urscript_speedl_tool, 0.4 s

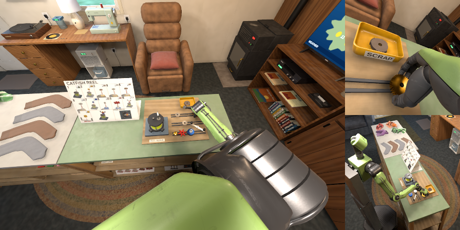R 177 731 513, 0 100 0, 39 0 92, 45, tips 15 15 124, 24 75 125, 7 76 125, -10 40 59. Base. Head -31 56. Camera 759, 0 83 56, 100 0 0

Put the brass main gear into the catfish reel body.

speedl(in_tool([0.003, -0.002, -0.103, 0.00, 0.00, 0.29]), a=5)
rq_move(173)
set_thumb([0.000, 0.000, 0.000])
set_index([0.000, 0.000, 0.000])
set_middle([0.000, 0.000, 0.000])
set_ring([0.000, 0.003, -0.004])
set_base([0.000, 0.000, 0.000])
set_head([0.00, 0.00])
